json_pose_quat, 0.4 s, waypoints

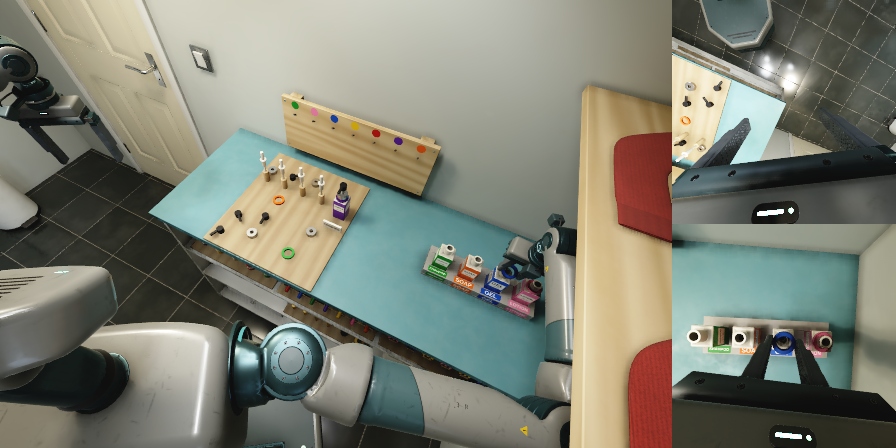R 283 -837 146, 23 -18 -96, -61 -79 0, 41. L 640 289 307, 0 0 -100, 0 100 0, 128. Base. Camera -26 -279 894, 56 -9 -82, -11 -99 4
{"right": {"position": [0.283, -0.837, 0.146], "rotation": [0.047, 0.936, -0.321, 0.139], "gripper": 0.041}, "left": {"position": [0.640, 0.289, 0.307], "rotation": [0.001, 0.001, -1.000, 0.000], "gripper": 0.128}, "base": [0.000, 0.000, 0.000]}

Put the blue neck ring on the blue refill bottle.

{"right": {"gripper": 0.031}, "left": {"rotation": [0.001, 0.000, -1.000, 0.000]}, "base": [0.000, 0.000, 0.001]}
